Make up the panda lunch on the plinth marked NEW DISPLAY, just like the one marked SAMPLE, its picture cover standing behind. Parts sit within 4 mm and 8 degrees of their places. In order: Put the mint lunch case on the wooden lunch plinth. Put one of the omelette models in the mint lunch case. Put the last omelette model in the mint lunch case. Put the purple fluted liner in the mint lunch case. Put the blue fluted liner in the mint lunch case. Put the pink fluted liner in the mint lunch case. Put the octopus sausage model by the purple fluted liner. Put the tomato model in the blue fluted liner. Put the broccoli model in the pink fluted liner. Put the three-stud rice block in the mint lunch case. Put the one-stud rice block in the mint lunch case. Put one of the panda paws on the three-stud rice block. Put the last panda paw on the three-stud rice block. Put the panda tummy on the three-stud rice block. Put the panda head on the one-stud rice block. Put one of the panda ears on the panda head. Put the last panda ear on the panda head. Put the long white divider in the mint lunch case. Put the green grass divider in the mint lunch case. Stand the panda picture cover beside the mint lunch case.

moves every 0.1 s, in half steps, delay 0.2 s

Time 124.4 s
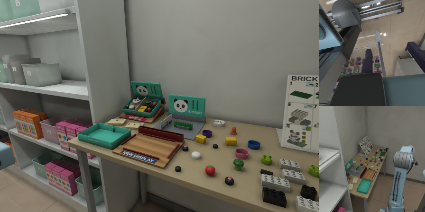C517 R405510326499600500589501454072e342439373

hold
B500498500
B500494500
B500487500
B500480500
B499474500
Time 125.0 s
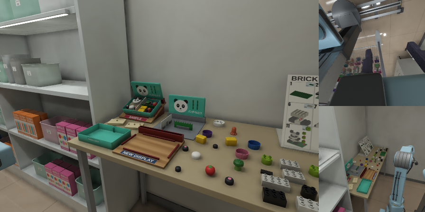C517 R406510325499600500589501454072e343439373

B499468499
B500462499
B500456499
B499453500
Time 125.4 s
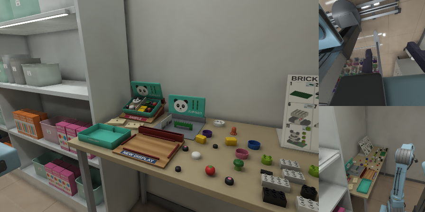C517 R416510319499600500589500454072e352439368

B499448500
B499444499
B499439499
B500436499
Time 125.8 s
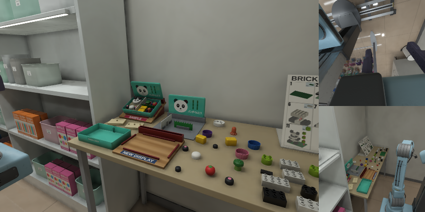C517 R435510309499600500589501453072e370439358

B500433499
B499433499
B499432499
B499430499
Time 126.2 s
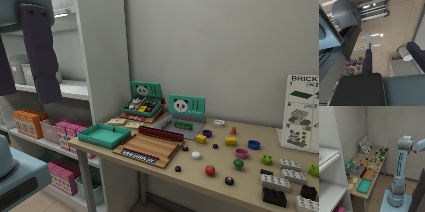C517 R461510295499600500588501453072e395439345

B499428499
B500429499
B500432499
B499433499
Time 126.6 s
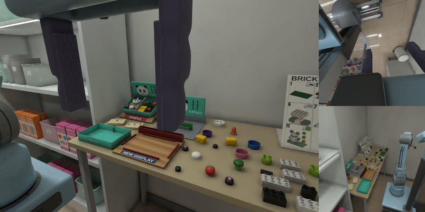C517 R487510280499600500588501453072e422439330

B500434499
B500436499
B499441499
B500445500
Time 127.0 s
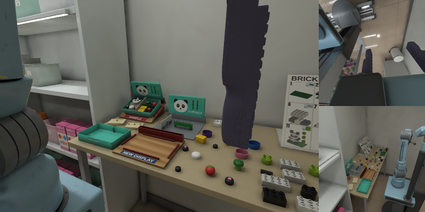C517 R513510266499600500588501453072e448439316

B500448500
B500453499
B500458499
B500464500
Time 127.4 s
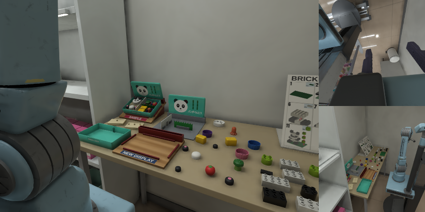C517 R534510255499600500588501453072e469439304

B500469500
B500476499
B500482499
B500488500
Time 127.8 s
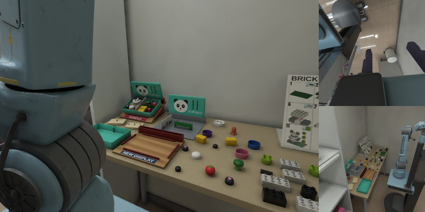C517 R547510247499600500588501452072e484439296

hold
hold
hold
hold
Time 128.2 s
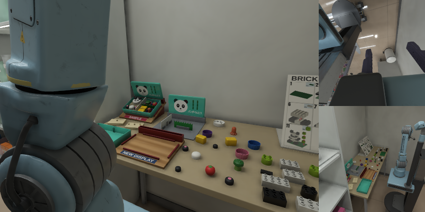C517 R551510246499600500588501452072e489439294

hold
hold
R492506519
R485512540500500500460
R476518568500500500460
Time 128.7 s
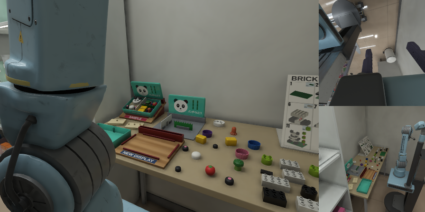C517 R550510246499600500588501452072e489439294

R471524586500500500460
R464528597500500500460
R461530604500498500465
R463530604
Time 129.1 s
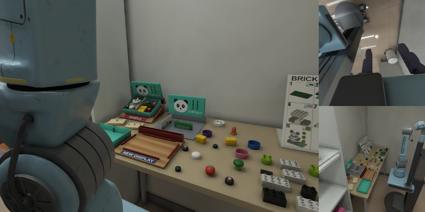C517 R546514259499600500588501452048e480437297

R464528599
R461530602
R458530600
R459530602
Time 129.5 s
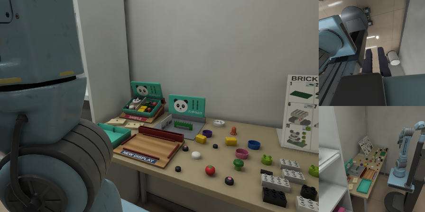C517 R538521281499600499588500453013e467436300

R458530600
R456530598
R452530601
R452530599502500502500
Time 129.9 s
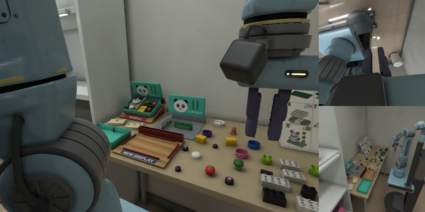C517 R529527303499600499588500453013e459436301

R452530595
R450530595
R446530596
R446530594
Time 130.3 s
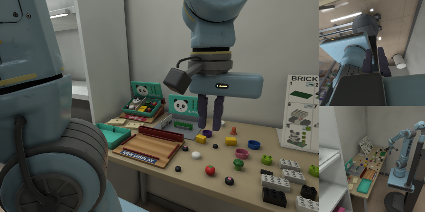C517 R519534324499600499588500453013e456436301

R445530592
R441532592
R437532591
R437530589500498502500
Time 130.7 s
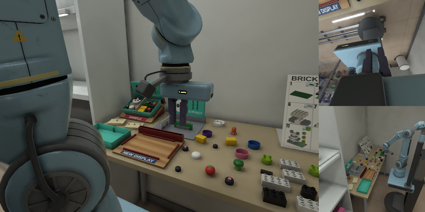C517 R507540344500600499588500453013e461436304

R435530587
R434532585
R430532582e561514565
R428532582
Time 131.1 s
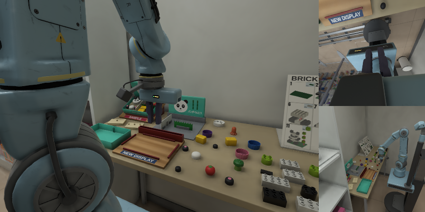C517 R493547363499600499589500454013e472436313

R424532580
R421532577
R418530571
R418530567500500500500
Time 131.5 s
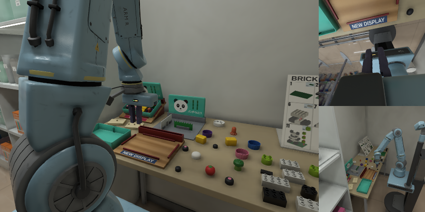C517 R478554380500600499589500455013e482440329

R416530565
R411530564
R413530560e470540577
R413530560e465542573
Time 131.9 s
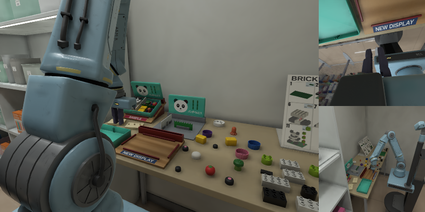C517 R459561395500600499589500455013e481447348

R411530562e457544570
R411528560e452546565
R411530560e449550561
R411532562502498500500e445554559
